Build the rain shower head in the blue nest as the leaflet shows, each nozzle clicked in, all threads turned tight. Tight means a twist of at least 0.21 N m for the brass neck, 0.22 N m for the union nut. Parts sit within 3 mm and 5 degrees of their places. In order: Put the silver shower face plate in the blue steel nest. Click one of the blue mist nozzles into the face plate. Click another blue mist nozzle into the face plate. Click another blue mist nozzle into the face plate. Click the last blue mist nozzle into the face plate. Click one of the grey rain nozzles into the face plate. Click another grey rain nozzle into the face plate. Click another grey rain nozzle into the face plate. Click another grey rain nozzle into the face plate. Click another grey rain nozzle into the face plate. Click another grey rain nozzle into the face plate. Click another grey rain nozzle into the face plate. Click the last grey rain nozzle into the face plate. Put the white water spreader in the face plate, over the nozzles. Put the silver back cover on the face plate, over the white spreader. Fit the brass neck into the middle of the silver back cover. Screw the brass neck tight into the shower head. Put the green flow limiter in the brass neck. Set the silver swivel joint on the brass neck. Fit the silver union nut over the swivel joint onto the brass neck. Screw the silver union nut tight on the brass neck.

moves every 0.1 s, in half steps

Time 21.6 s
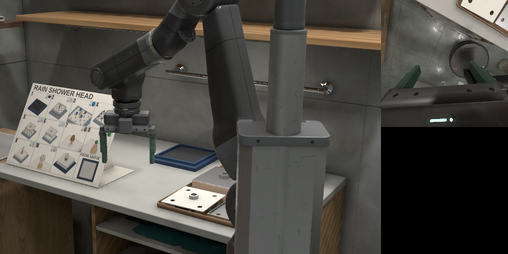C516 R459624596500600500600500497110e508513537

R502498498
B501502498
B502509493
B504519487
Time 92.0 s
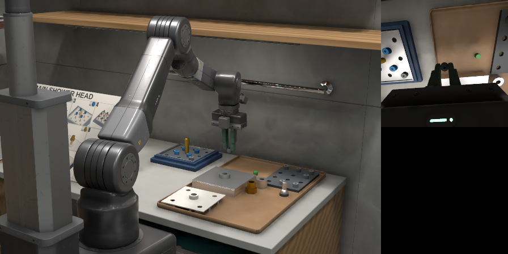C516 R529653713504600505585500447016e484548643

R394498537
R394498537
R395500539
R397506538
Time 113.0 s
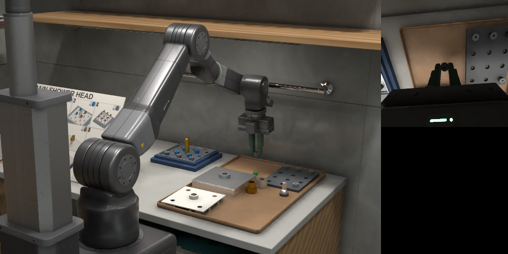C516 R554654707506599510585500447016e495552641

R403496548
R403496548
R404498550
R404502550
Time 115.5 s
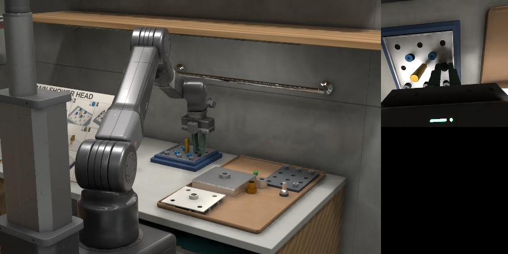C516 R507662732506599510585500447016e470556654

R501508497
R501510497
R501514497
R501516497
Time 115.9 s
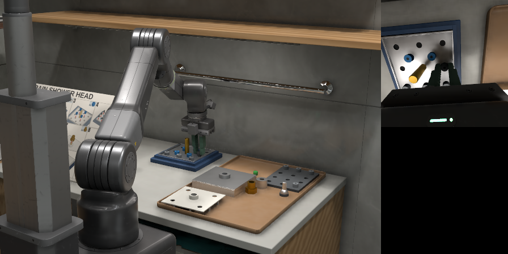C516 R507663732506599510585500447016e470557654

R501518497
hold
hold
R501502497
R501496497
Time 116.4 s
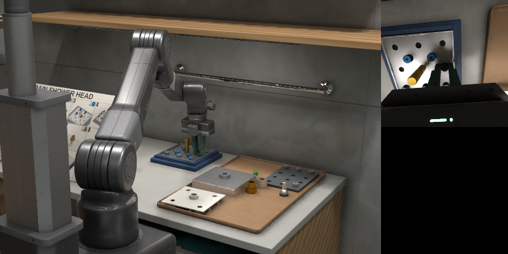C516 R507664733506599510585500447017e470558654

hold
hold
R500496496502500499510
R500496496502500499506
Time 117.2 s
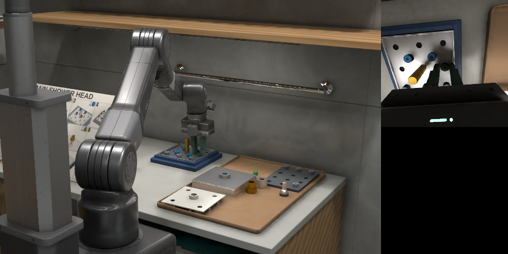C516 R507664733506599510585500447022e470557654

R503488497
R503476497
R514464487
R529462472
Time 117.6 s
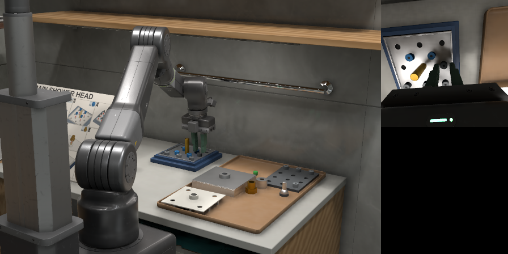C516 R507661732506599510585500447023e470555653

R550468455500500500506
R567474438
R579480431
R582486428
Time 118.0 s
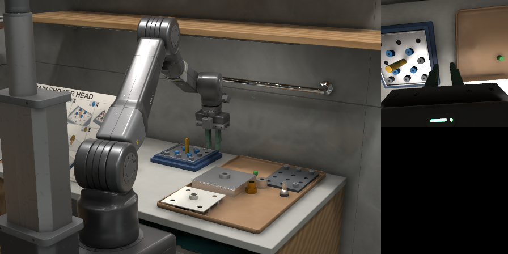C516 R521654720506599510585500447029e477548645

R582492428498500501500
R581494426496500502500
R580496427494500502500
R580498427494500502500
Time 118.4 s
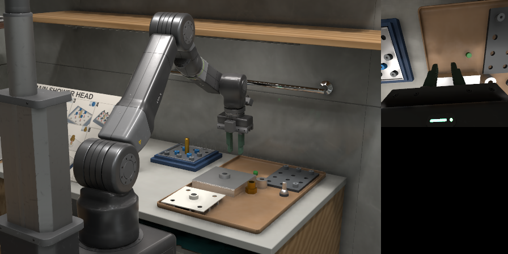C516 R539653705505600508585500448029e487545639

R580498429494500502500
R582500428494500502500
R580502429494502502500
R580504427496502502500
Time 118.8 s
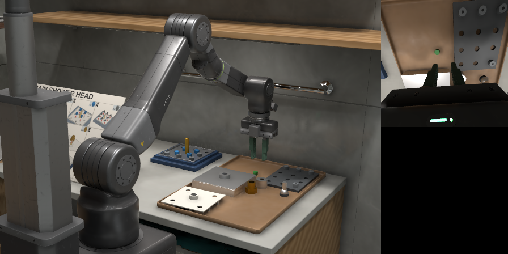C516 R557654690503600504585500447029e497545633

R580506427496500502500
R580510427494500502500
R574514434494500502500
R565520439496500502500
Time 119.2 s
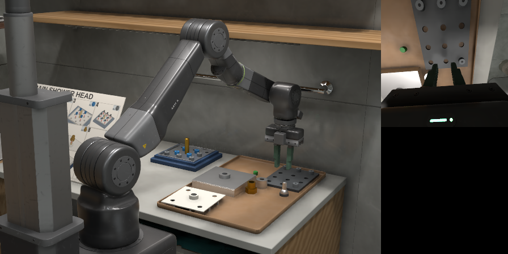C516 R574656674501600501585500447029e508549628

R550524455498500501500
R529526472
R510520489
R501508497
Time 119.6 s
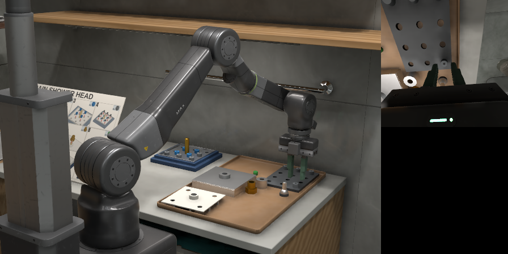C516 R581661668500600500585500447029e514553626

hold
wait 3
R496498500
hold
hold
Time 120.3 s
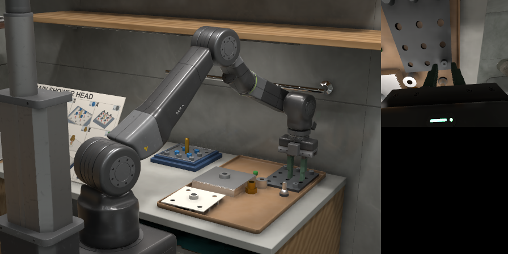C516 R581662668500600500585500447029e514553626

R498498501
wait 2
R497506499
R497516499
R497524499
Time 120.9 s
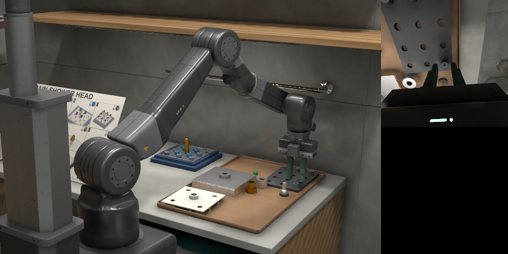C516 R581663668500600500585500447029e515554627

R497522499
R500512500
hold
hold
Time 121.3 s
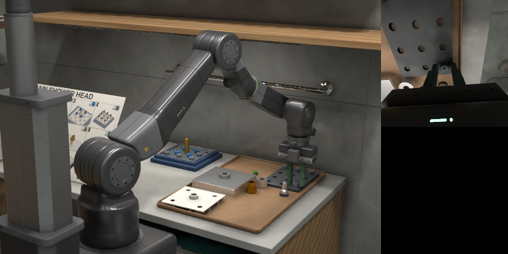C516 R581667668500600500585500447029e515556627

R497498499500500500472
hold
R497498499
hold
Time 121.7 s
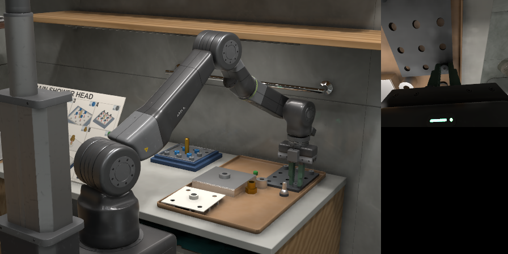C516 R581667668500600500585500447016e515556627

R497496499
R497484499
R496472502
R483462512
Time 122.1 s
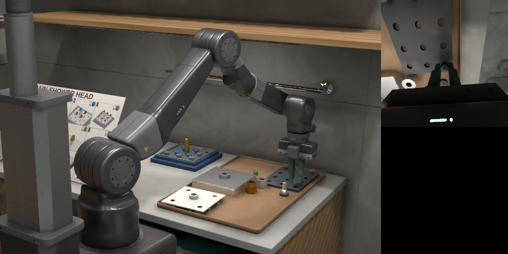C516 R581663668500600500585500447016e515554627

R465458526
R443460544
R429462557
R418468563
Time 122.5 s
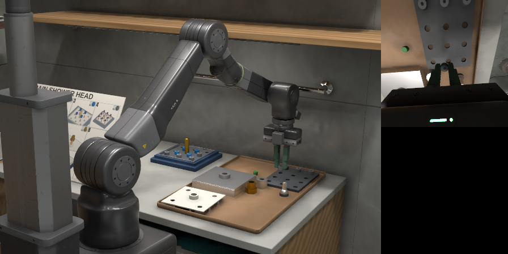C516 R568655679500600500585500447016e507549629

R417470564
R417474564
R417476564
R417478564
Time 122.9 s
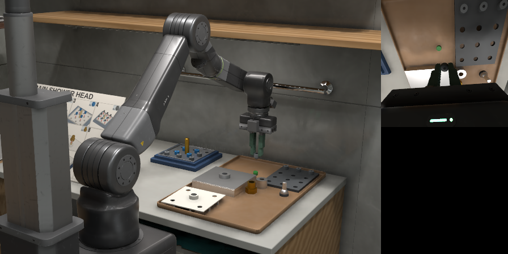C516 R550650693500600500585500447016e495545634

R417480566
R417480566
R415482567
R415482567
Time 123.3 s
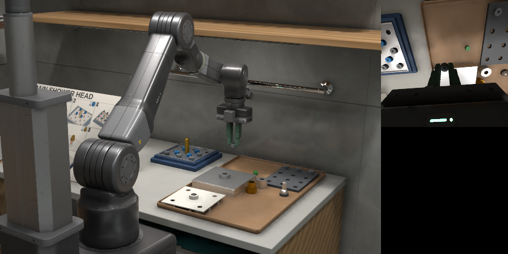C516 R532646707500600500585500447016e485545639

R417484564
R417486564
R417486566
R415488567
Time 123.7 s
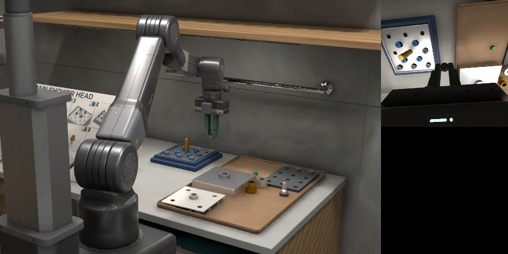C516 R517643720500600500585500447016e476547645

R417490566
R417494566
R417498566
R417506564
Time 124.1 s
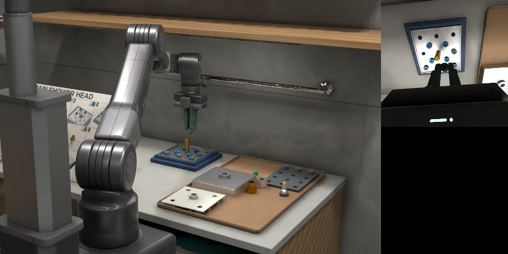C516 R496642737500600500585499447016e467554653

R421514560
R438530548
R460544533
R482558514
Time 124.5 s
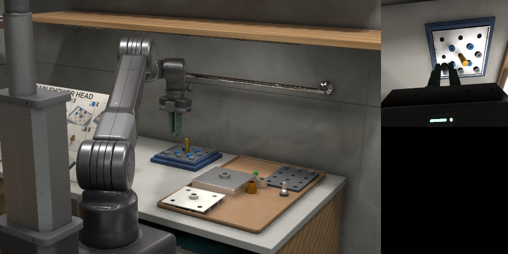C516 R485650746500600500585500447016e460565660

R494564502
R499556498
R501538497500500500500
R500516496
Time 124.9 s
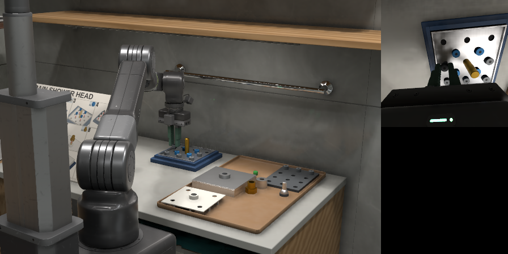C516 R484661747500600500585500447016e460570663

R501502497
hold
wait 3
R502498495
hold
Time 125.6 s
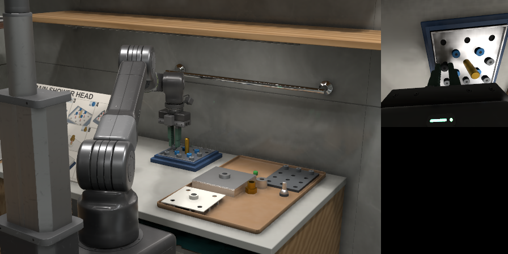C516 R484661746500600500585500447016e460570663

R503496497
hold
R501498497
hold
R501500497
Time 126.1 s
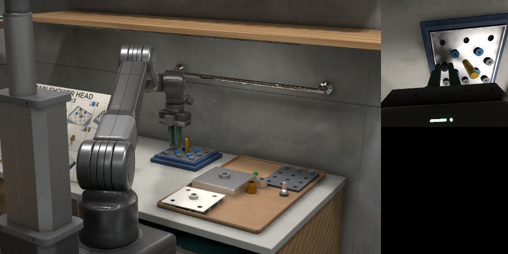C516 R485661746500600500585500447016e460570663

R501502497
R501504497
R500506496
R500508496
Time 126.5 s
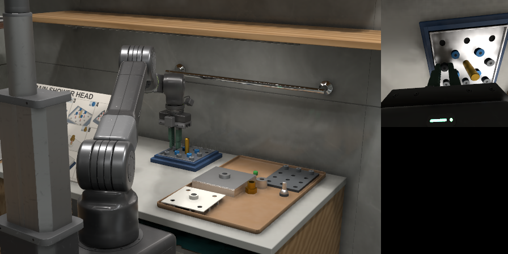C516 R485662746500600500585500447016e460570663

R500512496
R500514496
R500516496
R500518496
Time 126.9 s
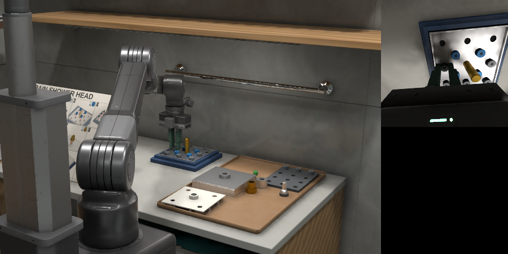C516 R485663746500600500585500447016e460571663

hold
R500508496
R500498496
R500494496
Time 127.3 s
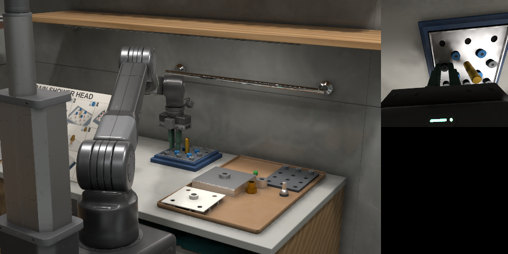C516 R485664746500600500585500447016e460571663

hold
hold
R500494496500500500510
R500494496500500500506
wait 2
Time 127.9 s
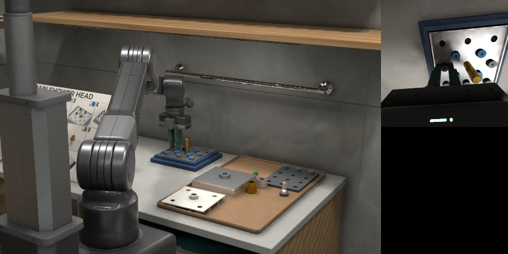C516 R485664746500600500585500447021e460571663

hold
hold
hold
hold
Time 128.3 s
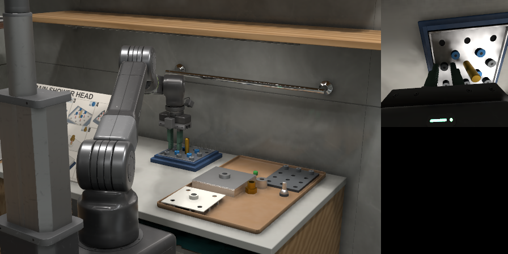C516 R485664746500600500585500447026e460571663

hold
hold
R499490498
R499476498
R501454497
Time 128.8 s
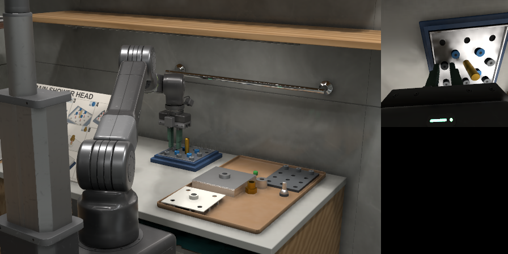C516 R485662746500600500585500447022e460570663

R501436497
R512432493
R532442484504500498500
R561456474507500497506
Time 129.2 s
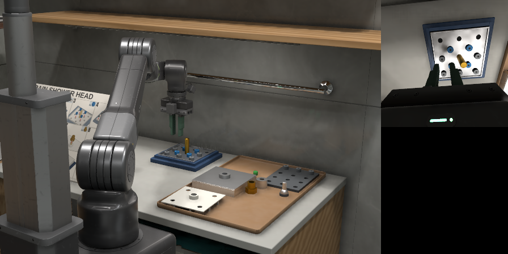C516 R486650746500600500585500447022e461563659

R585470464508500494500
R601482457508500494500
R604492453508500494500
R604498453510500493500
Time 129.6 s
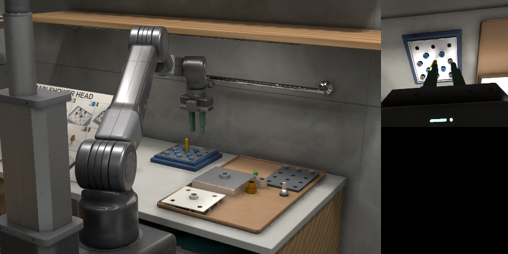C516 R508645737505600507585500447028e470555652

R605502455510500493500
R607504454510500493500
R605506455510500493500
R603508456509500492500
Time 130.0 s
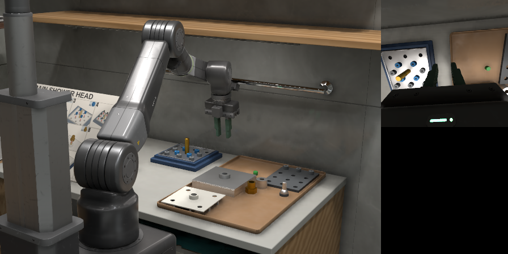C516 R528646729508599514585500447028e481550646

R603512456509500492500
R605512455510500493500
R605512455510500493500
R603514456510500493500
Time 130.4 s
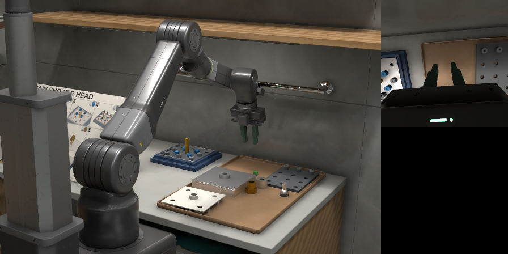C516 R553649718514597522585500447028e492551641

R600516455508500494500
R600518455
R600520455
R595526457
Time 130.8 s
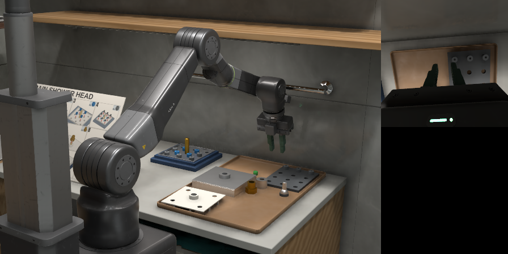C516 R575653709516595526585500448028e504556638

R586530461
R564532471
R538530482
R514520492
